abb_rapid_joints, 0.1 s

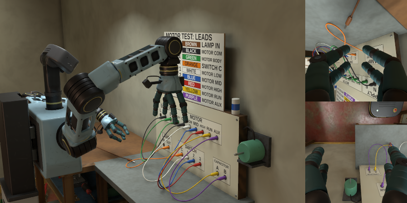R joints 18 136 4 93 -43 108 95, 320 -418 384, 0 0 -100, 0 100 0, 112, tips 19 -66 131, 19 66 131, -19 66 131, -19 -66 131. L joints 74 99 -83 124 123 -40 -137, 445 270 120, 47 -63 -62, 80 60 0, 21, tips 19 19 131, 19 -19 131, -19 -19 131, -19 19 131. Torso joints 625. Base. Camera -304 -1501 691, 45 87 -20, 88 -47 -3
T_ROB_R: MoveAbsJ [17.9,135.5,4.0,93.2,-42.6,108.3,95.4], vmax, fine, tool0;
T_ROB_R: g_MoveTo 111.7;
T_ROB_R: Set_thumb [18.6,-65.9,131.1];
T_ROB_R: Set_index [18.6,65.7,131.2];
T_ROB_R: Set_middle [-18.6,65.7,131.2];
T_ROB_R: Set_ring [-18.6,-65.7,131.2];
T_ROB_L: MoveAbsJ [74.5,98.9,-82.7,123.9,123.0,-39.6,-137.2], vmax, fine, tool0;
T_ROB_L: g_MoveTo 21.3;
T_ROB_L: Set_thumb [18.6,18.8,131.3];
T_ROB_L: Set_index [18.6,-18.6,131.1];
T_ROB_L: Set_middle [-18.6,-18.8,131.3];
T_ROB_L: Set_ring [-18.6,18.9,131.1];
Set_torso [625.1];
Set_base [0.0,0.0,0.0];

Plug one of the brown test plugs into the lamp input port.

T_ROB_L: MoveAbsJ [71.7,94.5,-86.6,119.7,126.3,-40.4,-149.2], vmax, fine, tool0;
T_ROB_L: Set_thumb [18.6,19.6,131.1];
T_ROB_L: Set_index [18.6,-19.4,131.6];
T_ROB_L: Set_middle [-18.6,-18.9,131.3];
T_ROB_L: Set_ring [-18.6,18.8,131.2];
Set_base [0.1,-0.2,0.0];
